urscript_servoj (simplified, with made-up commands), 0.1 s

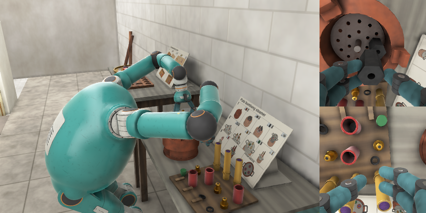R joints 122 91 -72 126 109 -91 -26, 417 -242 188, 0 2 -100, -1 100 2, 16, tips 0 -17 145, 12 16 147, -12 16 146. L joints 135 56 -80 118 -77 76 94, 426 8 191, 9 -17 -98, 100 4 9, 27, tips 0 23 145, 12 -22 146, -12 -20 147. Torso joints 319. Base. Camera -85 -1190 769, 28 89 -37, 95 -30 -2
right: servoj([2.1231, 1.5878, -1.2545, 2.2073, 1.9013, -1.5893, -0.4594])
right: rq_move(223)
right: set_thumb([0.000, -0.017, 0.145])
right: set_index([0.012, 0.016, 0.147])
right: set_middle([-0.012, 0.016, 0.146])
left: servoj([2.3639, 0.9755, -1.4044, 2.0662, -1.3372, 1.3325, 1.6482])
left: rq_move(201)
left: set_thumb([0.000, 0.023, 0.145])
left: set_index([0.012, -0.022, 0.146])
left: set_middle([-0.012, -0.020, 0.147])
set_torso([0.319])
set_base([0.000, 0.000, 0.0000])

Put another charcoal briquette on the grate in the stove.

right: set_index([0.012, 0.017, 0.146])
right: set_middle([-0.012, 0.015, 0.146])
left: servoj([2.3550, 0.8753, -1.4122, 2.0461, -1.3814, 1.3030, 1.7017])
left: rq_move(231)
left: set_thumb([0.000, 0.017, 0.143])
left: set_index([0.012, -0.016, 0.145])
left: set_middle([-0.012, -0.016, 0.145])
